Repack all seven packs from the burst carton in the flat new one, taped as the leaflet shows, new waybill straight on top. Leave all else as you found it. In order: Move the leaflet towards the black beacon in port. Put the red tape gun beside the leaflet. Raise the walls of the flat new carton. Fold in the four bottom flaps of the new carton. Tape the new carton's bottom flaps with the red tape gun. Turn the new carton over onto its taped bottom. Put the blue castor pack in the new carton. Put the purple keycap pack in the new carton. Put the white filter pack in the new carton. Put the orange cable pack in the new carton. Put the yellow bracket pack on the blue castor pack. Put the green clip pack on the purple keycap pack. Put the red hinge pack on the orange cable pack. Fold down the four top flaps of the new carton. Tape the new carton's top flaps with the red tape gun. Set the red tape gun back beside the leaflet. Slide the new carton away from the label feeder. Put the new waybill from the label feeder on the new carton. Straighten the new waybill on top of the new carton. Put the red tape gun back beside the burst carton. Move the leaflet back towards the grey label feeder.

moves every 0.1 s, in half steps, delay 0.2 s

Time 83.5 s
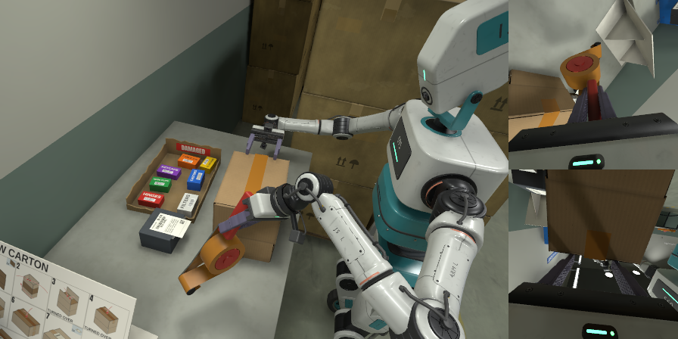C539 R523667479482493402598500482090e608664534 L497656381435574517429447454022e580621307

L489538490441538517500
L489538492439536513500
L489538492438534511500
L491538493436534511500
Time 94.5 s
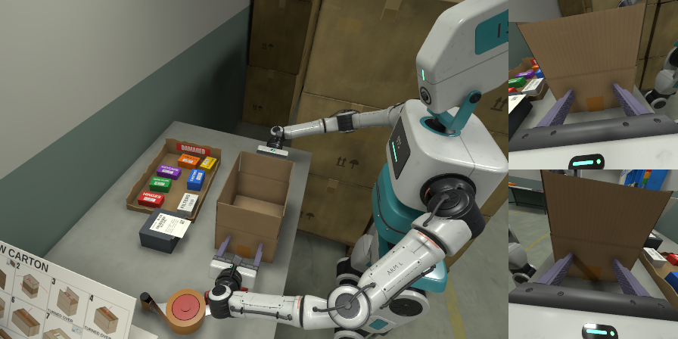C539 R530708484479531407402500522095e614660542 L513708413521531593598500478095e568660337

R507484519511496520480e517482525 L501484482498506524480
R517470545524488540500 L498470457497514548500
R521466552538480556500 L501466452492520568500e520462434
R519470535545474565500 L503468468490526579500e524462437
R518470527546468568500 L506470477490532581500e522466449
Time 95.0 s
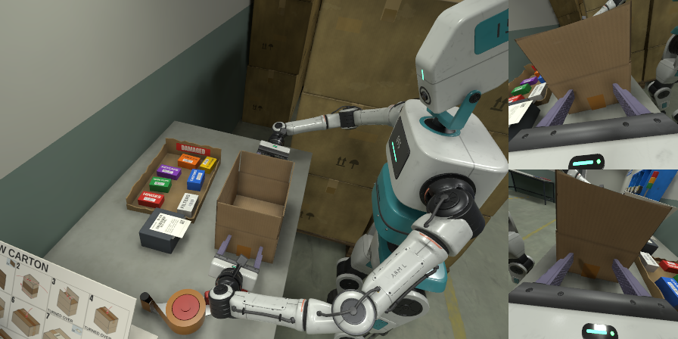C539 R532704489478536409403484517095e618657547 L513704408520536591595517473095e570657331

R518470527549462566500 L509470481488538581500
R518468525549458564500 L509468483486542579500
R519468523550456560500 L509468483484544577500
R519468521550452556500 L509466483483548574500
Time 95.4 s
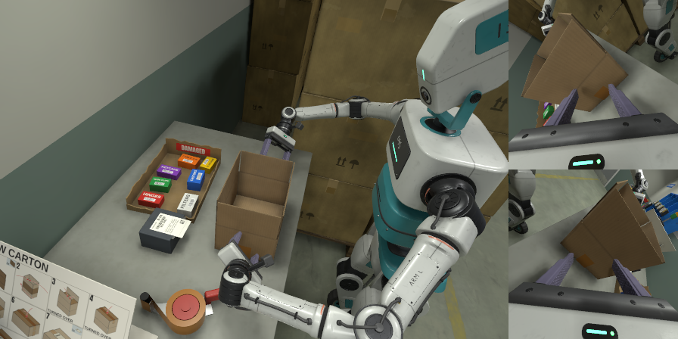C539 R536698496475554420424438482095e627649555 L515698402512554583560563450075e575649319

R517466521551450554500 L509466483481550570500
R517466523549446550500 L511468483478554567500
R519466521550442546500 L510468485476558565500
R521466519550440544500e508466511 L510466485475560561500
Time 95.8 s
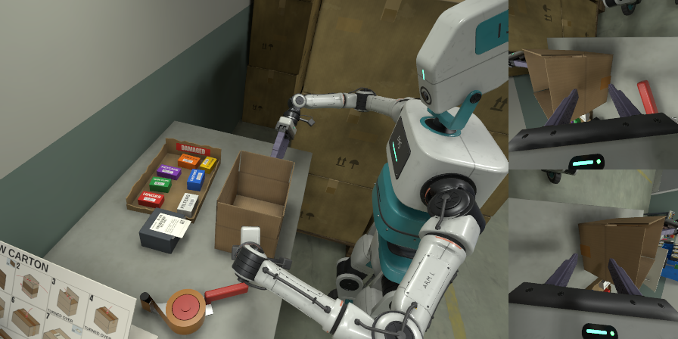C539 R540691501472571435471429435075e632642560 L516690399504570571497571430075e578643313

R521466521551438540500 L511466483473562559500
R521464521552434534500 L511464483472564554500e495472495
R519464519550432530500 L510464485470568550500
R519464519550430528500 L510466485469570546500
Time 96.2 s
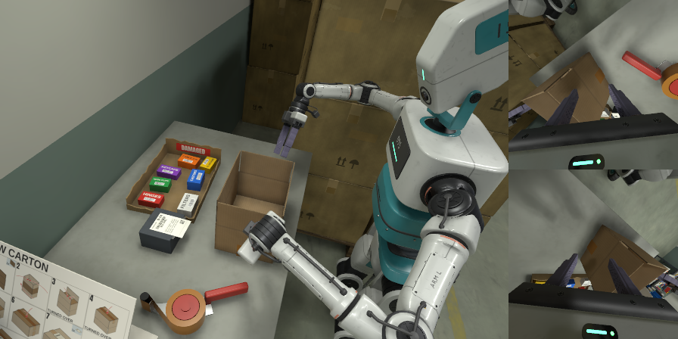C539 R544683506472583452528459413075e634635562 L519683395496583555436540434075e579637311

R519464521551430524500 L510466485467570544500
R519464521550428518500 L510464485464572539500
R519464519549426513500 L510464485462574535500
R521462521549426509500 L510464485461574531500
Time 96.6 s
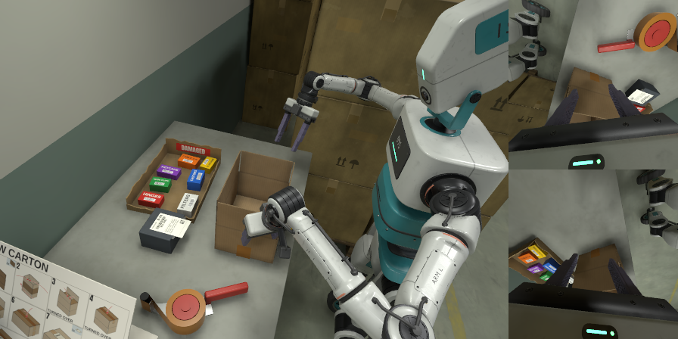C539 R548675510472592472575502434075e632630563 L521675392488592537404498473075e576633311

R521462521550424505500 L513462484460576526500
R521462521549424499500 L513462484456576522500
R519464521545430495500 L510464485459570518500
R510478512527456496500 L505478491474544510500
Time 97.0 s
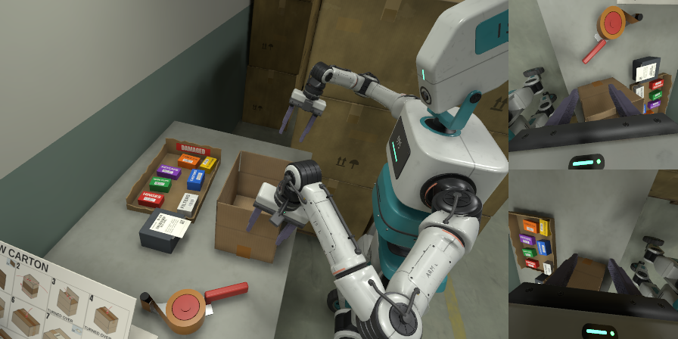C539 R553665516475597496597525499075e626625561 L524666388480597515412475541075e569629317

R504492503508484499500
hold
L500502502500500498500
R500502500
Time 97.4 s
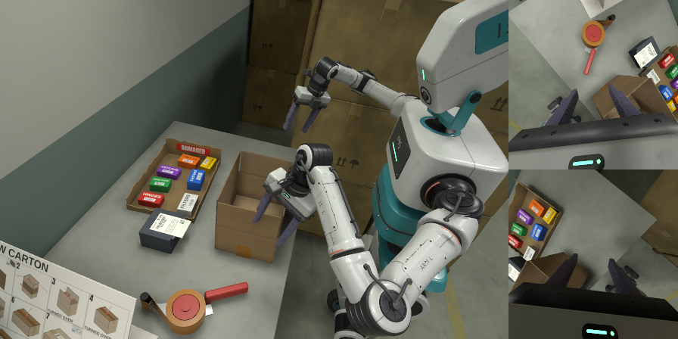C539 R555661518476597506593521529075e623624561 L525662386476597505428479567075e567627319

L500500500
B501500501
B508500504
B520500510
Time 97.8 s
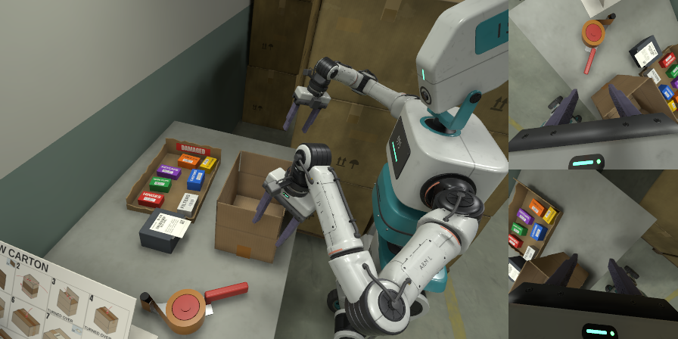C539 R555662518476597505593521529075e623624561 L525662386477597505428479567075e566627319

B534501518
B546501524
B555501529
B559501531
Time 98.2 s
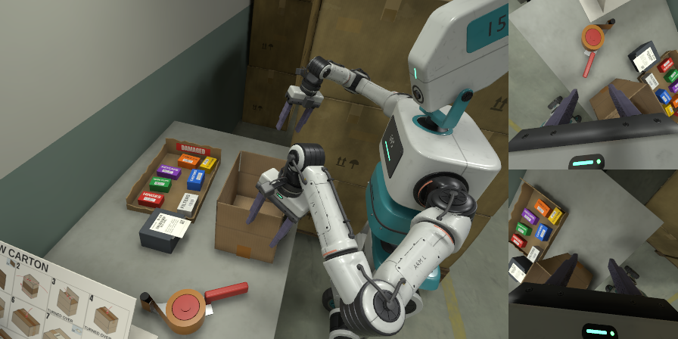C539 R542661516476597504592522532075e604624562 L517661384476597504426479564075e559627318

R498500500 B558502530
L500500498 B554502528
B546501524
B535501519
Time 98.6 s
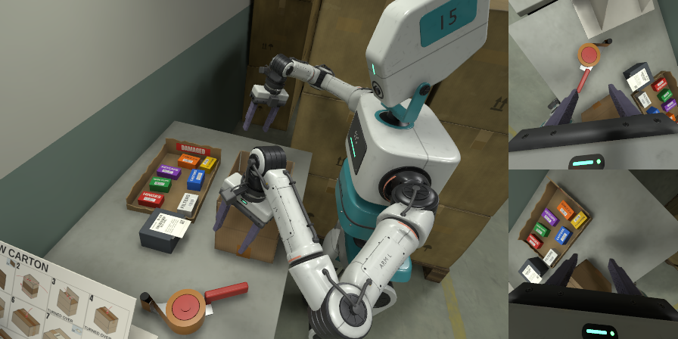C539 R508662510476597502589521541075e566624562 L495662376476597502420479557075e544627314

L503498503 B521500512
hold
hold
hold
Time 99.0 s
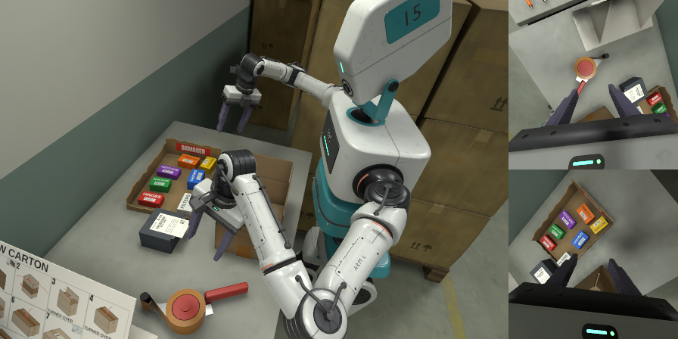C539 R491662506476597501587521545075e551624561 L485662371477597501417480553075e538627313

R500500500
hold
hold
hold
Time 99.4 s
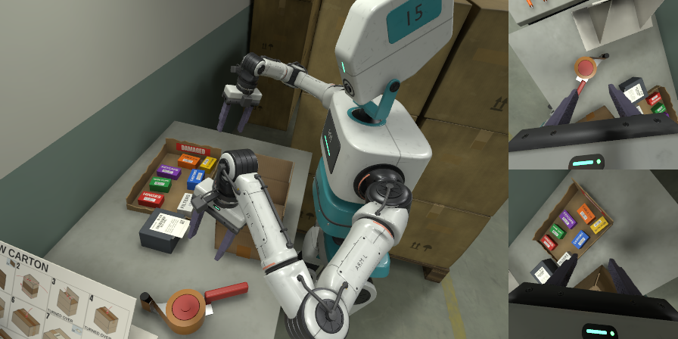C539 R492661506476597501587521545075e551624561 L486662371476597501417479553075e539627313

R464538494507470492528
R428576488512438485500
R415592483513428481500
R416592486510428482500
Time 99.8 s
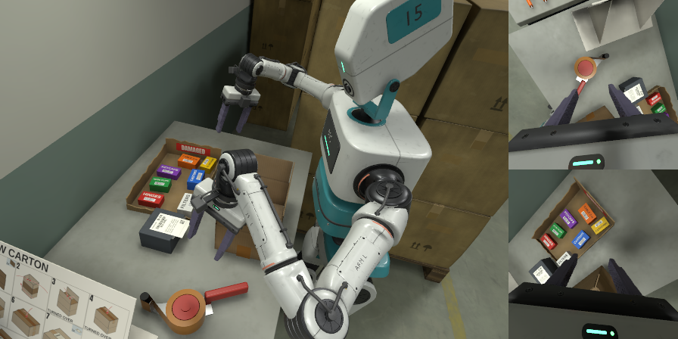C539 R487667505480598501579516559075e546627557 L486662371476597501418479553075e539627313

R420592485508426484500
R424598487505428485500
R438606489502438488500
R456604493501454492500
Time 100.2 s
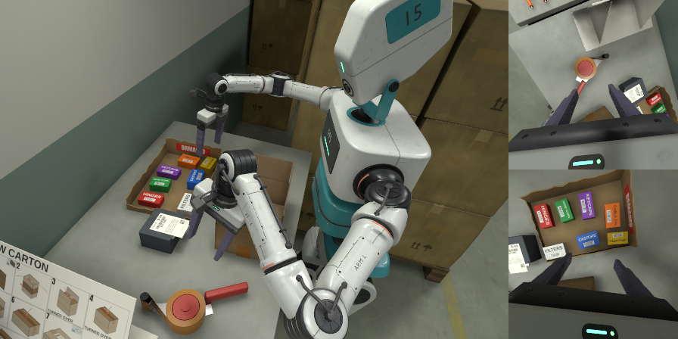C539 R471684502493600500544503590103e535631547 L486662371476597501417479553075e538627313

R475566498501474498500
hold
R498502499
hold
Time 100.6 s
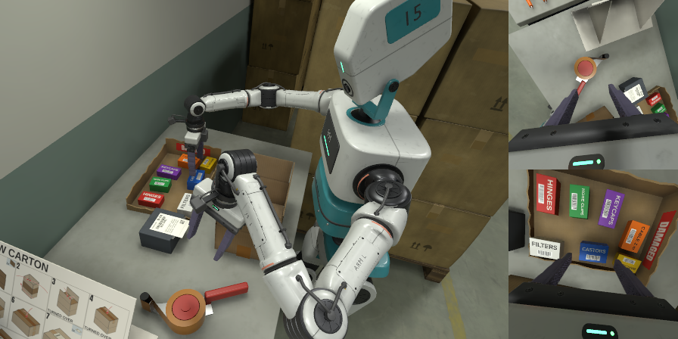C539 R461704500501600500511500599103e528637535 L486662371476597501417479553075e538627313

R500506500
R502530501
R502556501
R500566500
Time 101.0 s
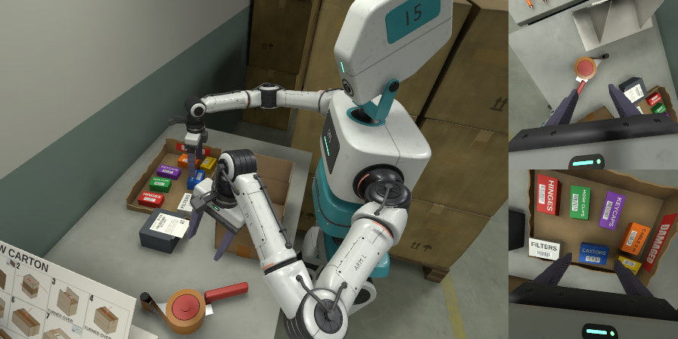C539 R461705500500600500510500599103e528637535 L486662371476597501417479553075e538627313

R500564500500502500500e499518489
R500552500
R500540500
R500522500
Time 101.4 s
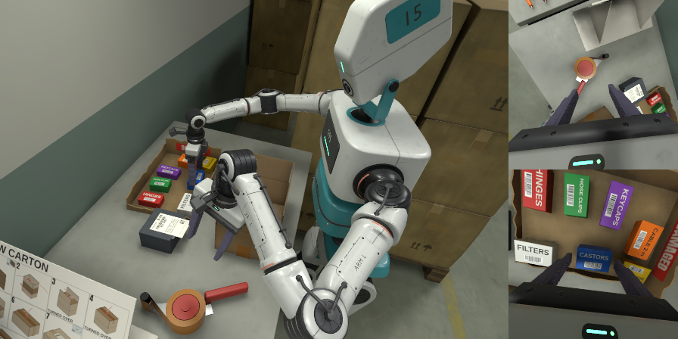C539 R461719500500600500511500599103e528643533 L486662371476597501417479552075e539627313

hold
hold
R502500501500500500480
hold
R500500500
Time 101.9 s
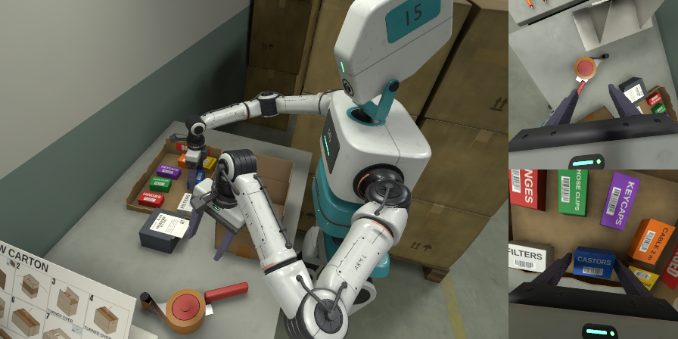C539 R461723500500600500511500599103e528644532 L486662371476597501417479553075e539627313

hold
hold
R500500500500500500497
hold
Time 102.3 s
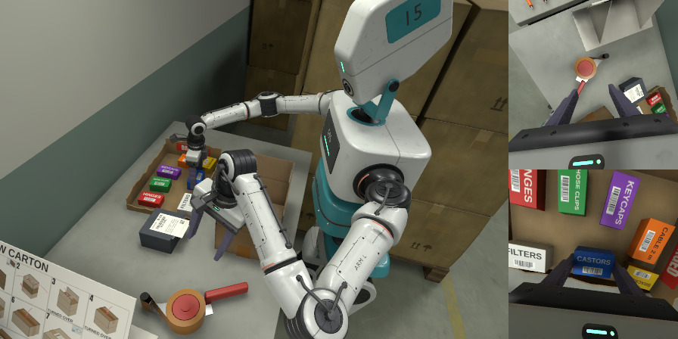C539 R461723500500600500511500599084e529644532 L486662371476597501417479553075e539627313

R500500500500500500496
R500500500500500500508
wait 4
R501442496
R507384492
R514358484500502500500
R523364476
R529368470501504498500
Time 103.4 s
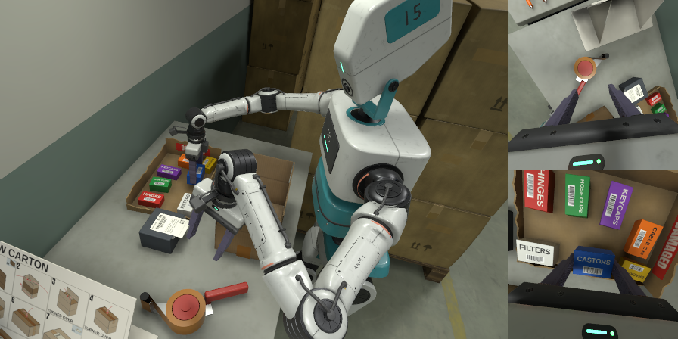C539 R462711499499600500511500599084e529640535 L486662371476597501417479553075e539627313

R536372464e490448503
R545378454500502500500e492442504
R555388445498504499500e494424504
R568408430e496412499
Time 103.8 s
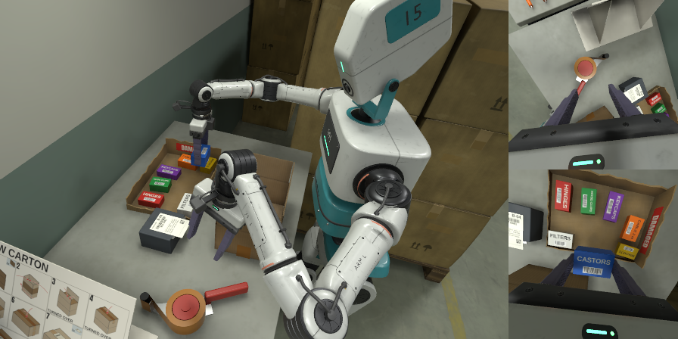C539 R469679492499600500514500599084e527626538 L486662371476597501417479553075e538627313

R581430418501504498500e499418496
R591456408e493440483
R596478404499502497500e486468472
R597490402499504497500e479484463
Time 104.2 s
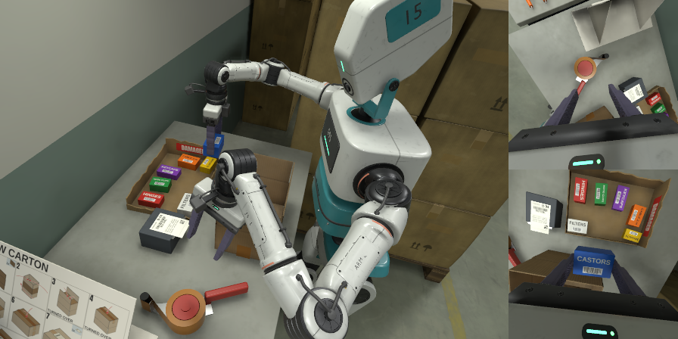C539 R483662479499600500516500599084e527612538 L486661371476597501417479552075e539627313

R597500402e474490453
R598506400498502499500e471488442
R598510400499504497500e470488428
R597518402499504497500
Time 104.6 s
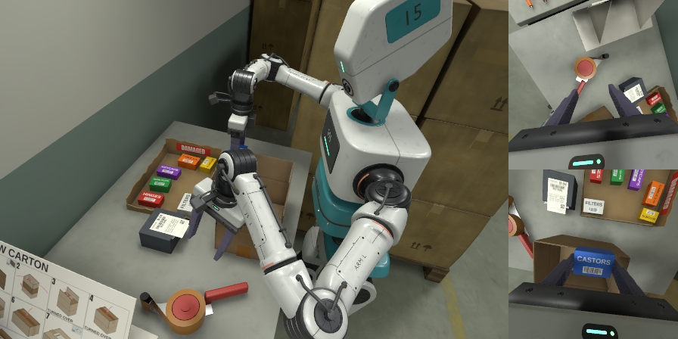C539 R504660459499600501518499598084e523607530 L486662371476597501417479553075e538627313

R590524410
R557516445498502499500
R519506481
hold
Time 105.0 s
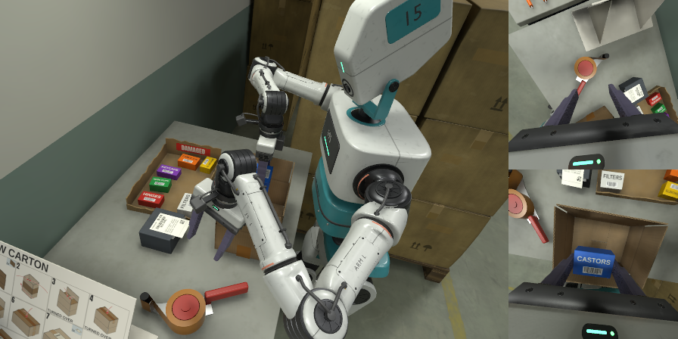C539 R525664438499600501520499598084e516605512 L486662371476597501417479553075e538627313

hold
R500542500
R502584501
R501600503
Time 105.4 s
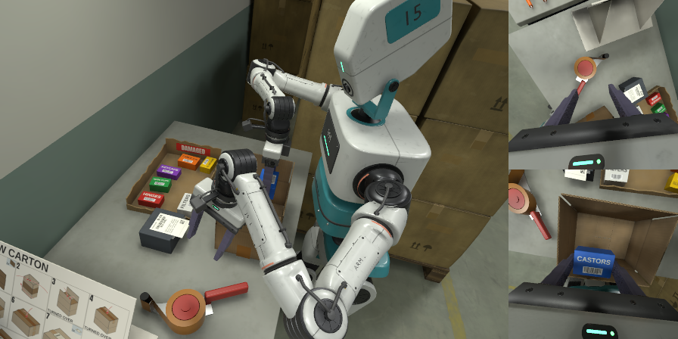C539 R527665436500600500521500598084e516605510 L486662372476597501417479553075e538627313

R501598503e497548501
R502598501e500546500
R503598497
R506598494
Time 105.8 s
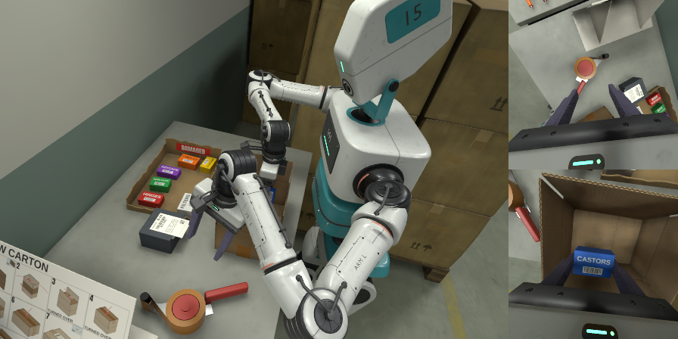C539 R528688436500600500521500598084e515619510 L486662371476597501417479552075e539627313

R507594492
R507588492
R506578494
R504562495
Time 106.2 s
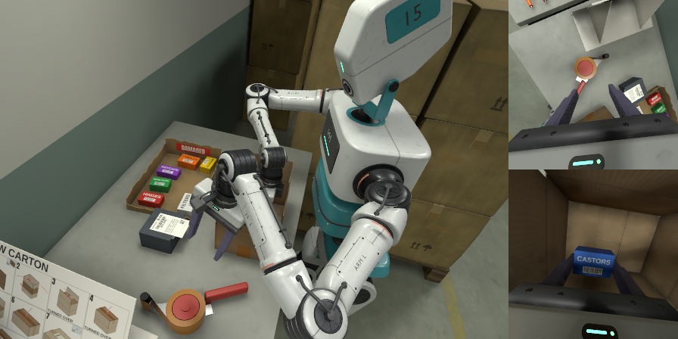C539 R529707435500600500521500598084e515628508 L486662371476597501417479553075e538627313

R501544498500500500512
R500522500
hold
hold
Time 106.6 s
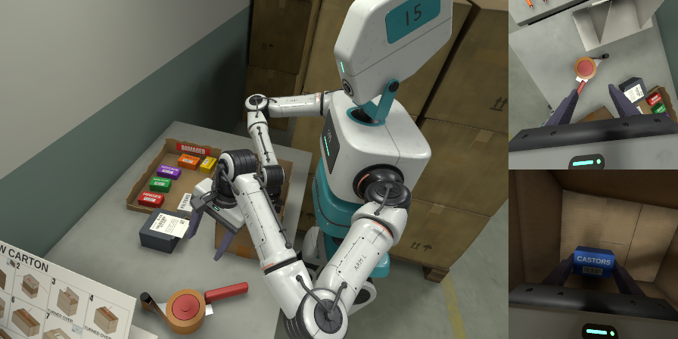C539 R529721434500600500521500598084e517637506 L486662371476597501417479553075e538627313

R500498500
hold
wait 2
R497442503
R494384506
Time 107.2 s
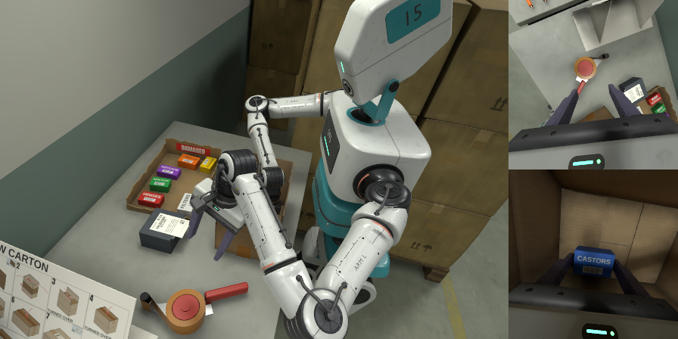C539 R530722434500600500521500598096e517637506 L486662371476597501417479553075e538627313

R492364510e491420520
R492364512500500500472e495416520
R492362510501500503500
R494364506
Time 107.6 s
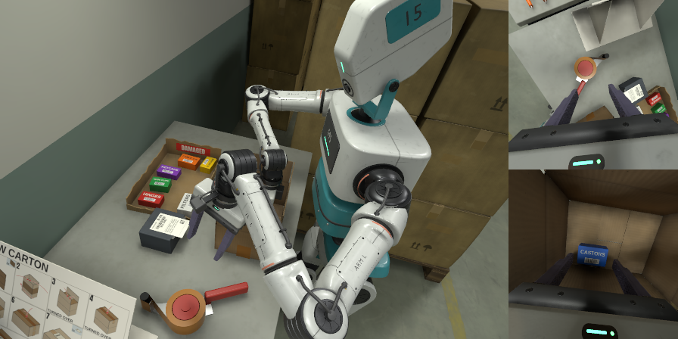C539 R528699435500600500521500598096e515621510 L486662371476597501417479553075e539627313

R485366512502500505500
R468374525504500508500
R439406549503500510500
R413442569503500510500
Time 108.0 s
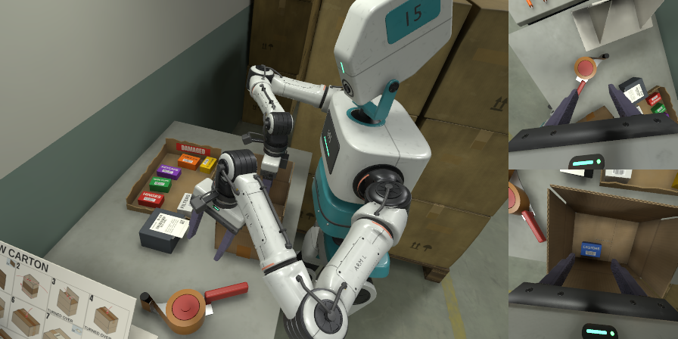C539 R525669438496600501521500598069e517605513 L486662371476597501417479552075e538627313

R397476583504500508500e527496570
R392502586503500510500e527508569
R392520586503500510500e524522559
R393530584503502510500e523522550
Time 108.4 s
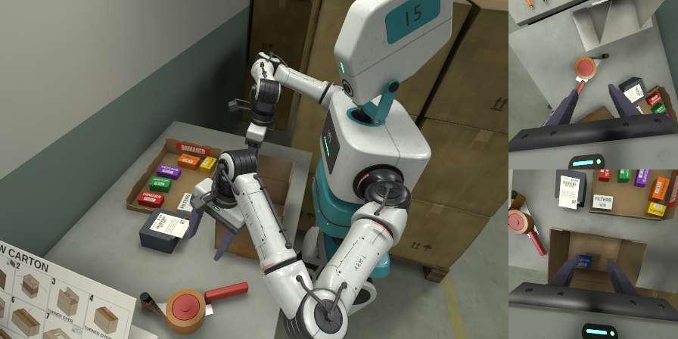C539 R506659453489599502521500598068e522604527 L486662371476597501417479553075e538627313

R393534584502502511500
R394538582502500511500
R396540583502500511500
R396542583502500511500
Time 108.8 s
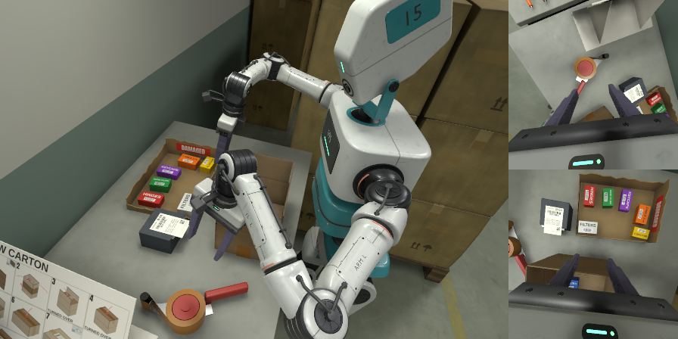C539 R485664469484599503522500598068e526608535 L486662371476597501417479553075e539627313

R396544583502500511500
R396548581504500512500
R397554577504500512500e496520494
R401562574502500511500
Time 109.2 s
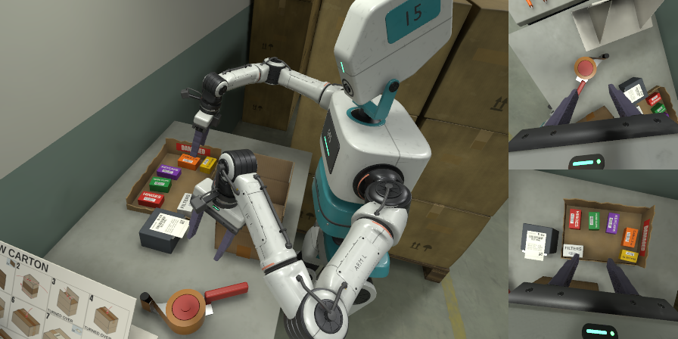C539 R462673487477597505521500598068e528614539 L486662371476597501417479553075e539627313

R406574571502500511500
R415586564502500511500
R433602549502500511500
R455608533
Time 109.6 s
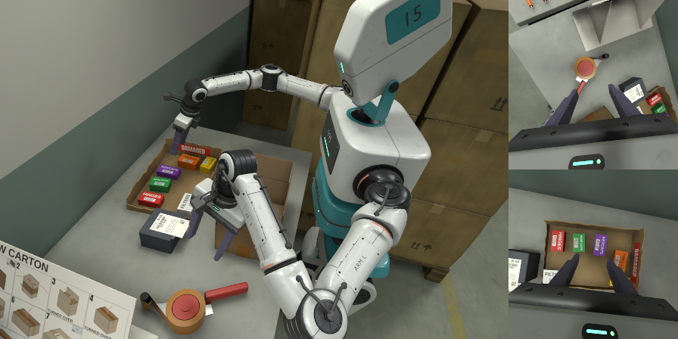C539 R441686504470595506522500598068e526620537 L486662371476597501417479553075e538627313

R476572515502500505500
R491526501
hold
hold
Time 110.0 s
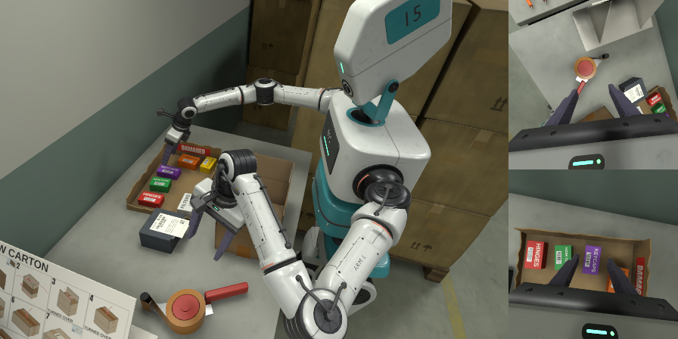C539 R430706512466594508522500598068e523630530 L486662371476597501417479553075e538627313

hold
hold
R501528498
R500556500
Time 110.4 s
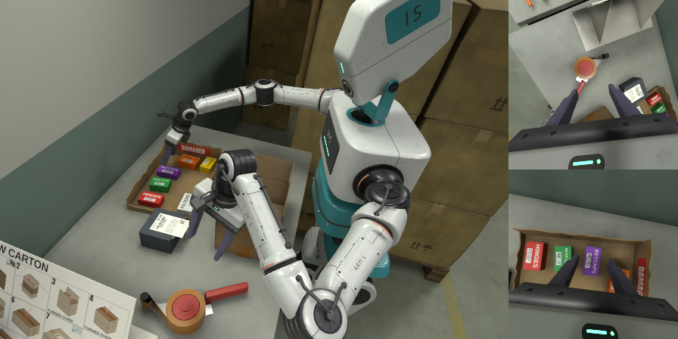C539 R430706512465593508522500598068e523631530 L486662371476597501417479553075e538627313

R500568500
R498564499499500502500e500524483
R501552498
R500538500
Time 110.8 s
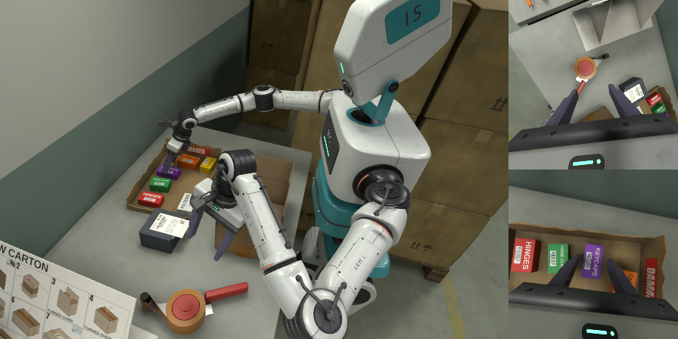C539 R430720511465593508522500598068e523637527 L486662371476597501417479553075e538627313

R500522500
hold
hold
R500498500500500500480
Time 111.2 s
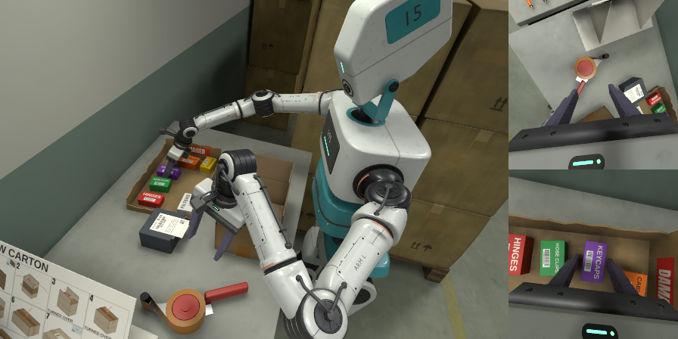C539 R430725511465593508522500598068e523639525 L486662371476597501417479553075e538627313

hold
hold
hold
hold
hold
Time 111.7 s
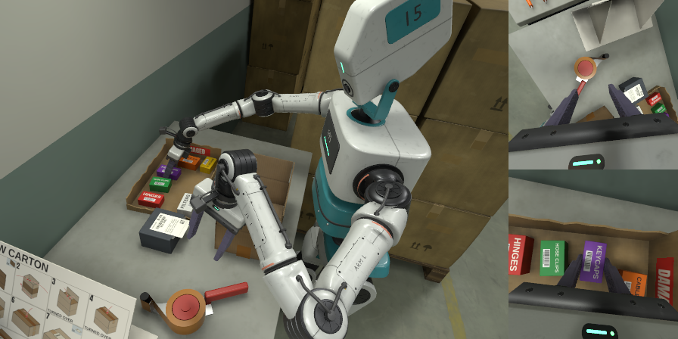C539 R430725511465593508522500598049e523639525 L486662371476597501417479553075e538627313

R498444495500500500497
R494390487
R491372470
R492384449
R508396429e490446492
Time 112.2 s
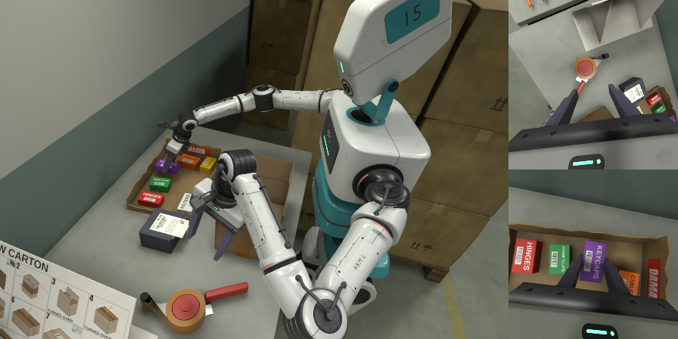C539 R429710510464593508522500598049e522631528 L486662371476597501417479553075e538627313

R530410417e492448497
R555424415
R572434415
R581442418
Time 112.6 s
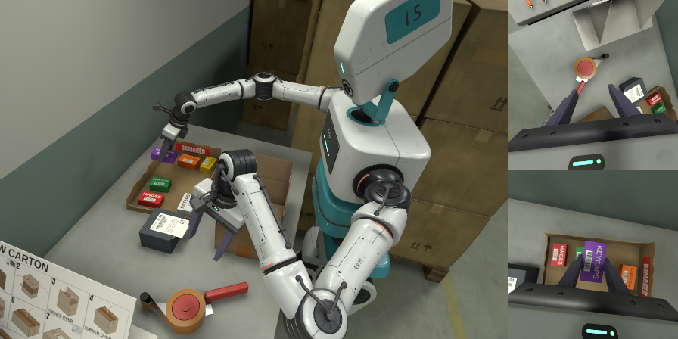C539 R432690496465593508521500598049e521622528 L486662371476597501417479553075e538627313

R587448418
R591452419
R593454420
R595458421e493472483
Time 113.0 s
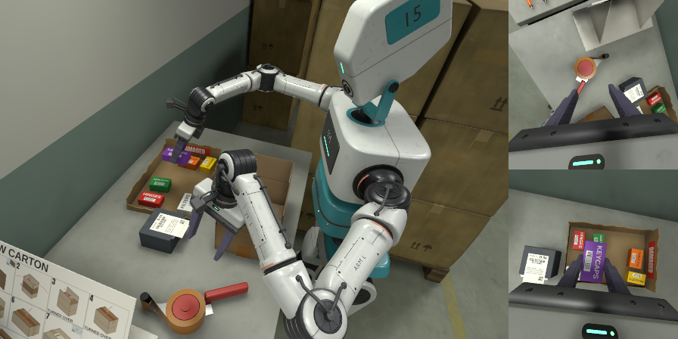C539 R449677478464593508522500598049e522616530 L486662371476597501417479553075e538627313

R599464422e491468476
R606470426499500497500
R611478430
R613484435
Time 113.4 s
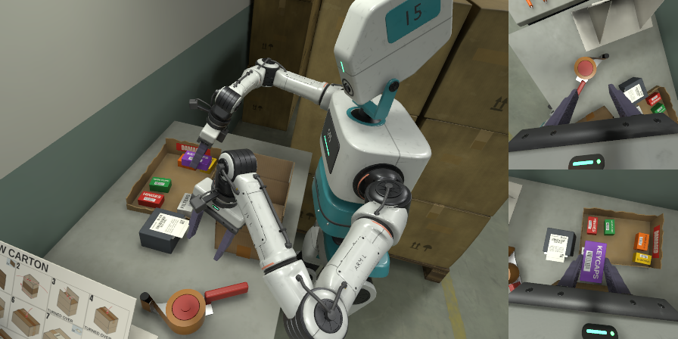C539 R470667461464593508521500598049e521609526 L486662371476597501417479553075e538627313

R616492438
R618498441e486476442
R611502447499498497500e493458440
R571504467e497470459
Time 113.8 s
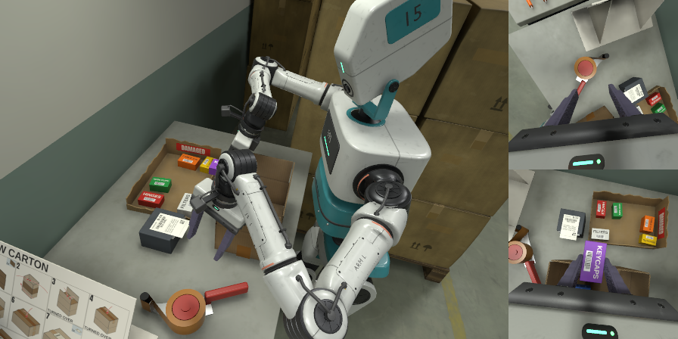C539 R498663446464593508521500598049e517604513 L486662371476597501417479553075e538627313

R525502488e499492485
hold
hold
R500546500
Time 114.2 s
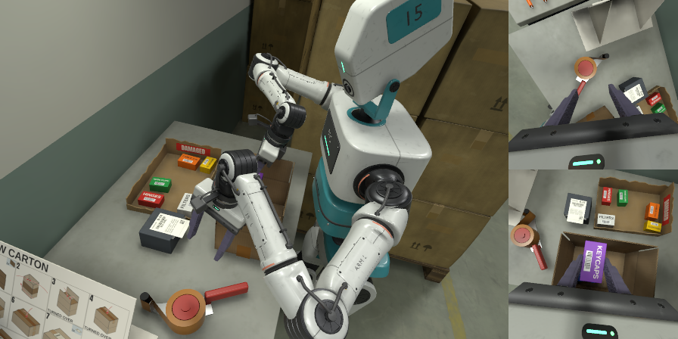C539 R511664440464593507521500598049e517600508 L486662371476597501417479553075e538627313

R500590500
R500606500
R500604500500502500500
R498602499
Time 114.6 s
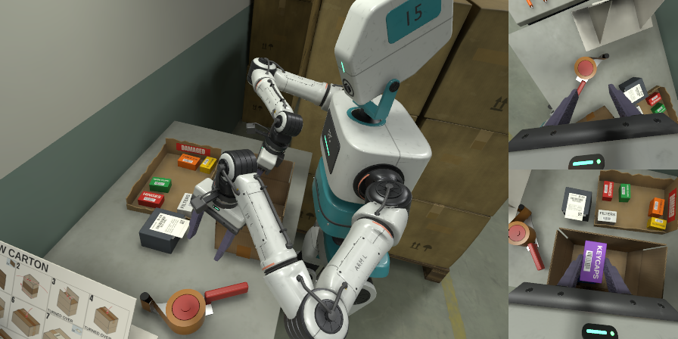C539 R510674440465593507521500598049e516605508 L486662371476597501417479553075e539627313

R494602498
R489602496
R485600495
R485594495e502546488
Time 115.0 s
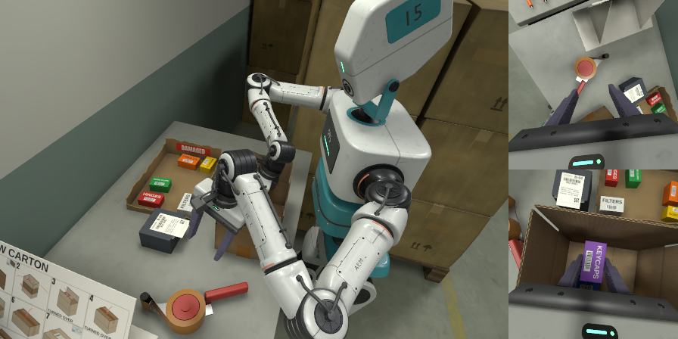C539 R510697440465593508522500598049e514618506 L486662371476597501417479553075e539627313

R489584496
R494566500
R498548499500498500512
R500524500
